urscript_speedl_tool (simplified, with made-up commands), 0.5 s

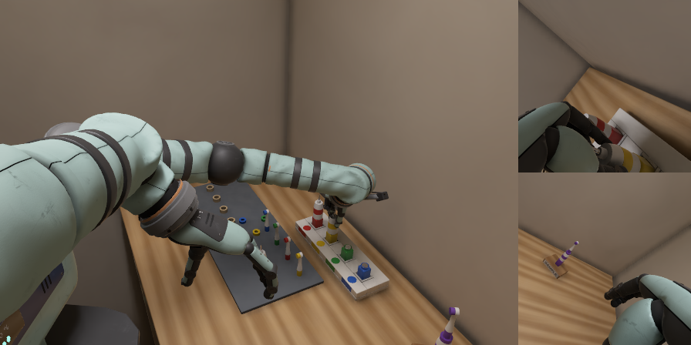R -44 382 349, 0 100 0, 99 0 -10, 81, tips 13 -10 103, 18 89 104, 3 90 105. L 182 685 837, 0 100 -1, 29 -1 -96, 14, tips 13 -20 105, 12 -56 106, 5 -37 62. Base. Camera 1586, -1 54 84, 100 2 0

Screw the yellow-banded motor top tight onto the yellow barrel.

right: speedl(in_tool([0.001, -0.001, 0.000, 0.00, 0.00, 0.00]), a=5)
right: rq_move(0)
right: set_thumb([0.000, 0.000, 0.000])
right: set_index([0.000, 0.000, 0.000])
right: set_middle([0.000, 0.000, 0.000])
left: speedl(in_tool([0.001, 0.000, 0.001, -0.01, 0.00, 1.82]), a=5)
left: rq_move(255)
left: set_thumb([0.001, -0.024, -0.008])
left: set_index([0.004, 0.019, -0.009])
left: set_middle([0.000, 0.000, -0.009])
set_base([0.000, 0.000, 0.000])
